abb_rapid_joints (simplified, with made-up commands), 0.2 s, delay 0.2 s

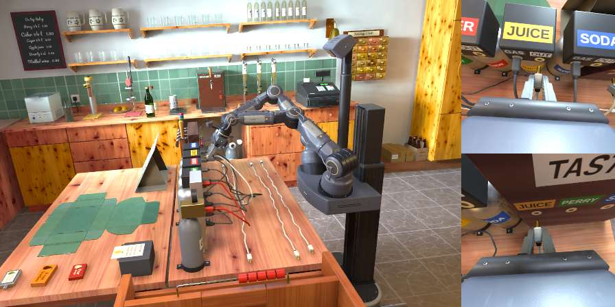R joints 30 35 28 83 -48 33 15, 641 -342 166, 57 1 -82, 0 -100 0, 15. L joints -64 79 -80 56 49 57 12, 640 -112 228, 56 0 -83, 0 -100 0, 15. Torso joints 496. Base. Camera 684 1579 823, -8 -94 -33, -99 11 -5
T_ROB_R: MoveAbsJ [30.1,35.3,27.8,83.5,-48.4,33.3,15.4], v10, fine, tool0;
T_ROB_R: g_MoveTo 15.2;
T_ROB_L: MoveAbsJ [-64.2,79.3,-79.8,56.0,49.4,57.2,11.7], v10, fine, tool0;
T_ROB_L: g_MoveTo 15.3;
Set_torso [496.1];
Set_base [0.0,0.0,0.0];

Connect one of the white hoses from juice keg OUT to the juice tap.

T_ROB_R: MoveAbsJ [28.2,38.8,27.5,77.7,-48.4,35.4,14.3], v150, fine, tool0;
T_ROB_R: g_MoveTo 0.2;
T_ROB_L: MoveAbsJ [-59.6,80.2,-79.3,49.4,48.8,58.3,12.9], v150, fine, tool0;
T_ROB_L: g_MoveTo 0.0;
